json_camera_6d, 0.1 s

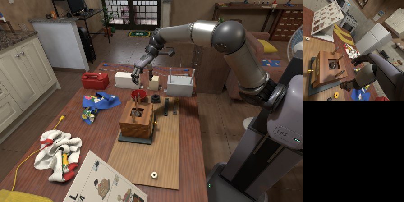R -36 -94 716, -1 85 52, -83 28 -47, 60, tips 12 3 105, 20 75 106, 5 76 105, -9 34 55. Base. Camera 1501, -1 -76 -65
{"arm": {"position": [-0.036, -0.094, 0.716], "rotation": [0.551, 0.436, -0.711, -0.834, 0.282, -0.474], "gripper": 0.060, "thumb": [0.012, 0.003, 0.105], "index": [0.020, 0.075, 0.106], "middle": [0.005, 0.076, 0.105], "ring": [-0.009, 0.034, 0.055]}, "base": [0.000, 0.000, 0.000]}

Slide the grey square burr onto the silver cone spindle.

{"arm": {"position": [-0.023, -0.113, 0.739], "rotation": [0.280, 0.465, -0.840, -0.960, 0.119, -0.254], "gripper": 0.060, "thumb": [0.012, 0.003, 0.105], "index": [0.020, 0.076, 0.106], "middle": [0.005, 0.075, 0.105], "ring": [-0.009, 0.034, 0.055]}, "base": [0.000, 0.000, 0.000]}
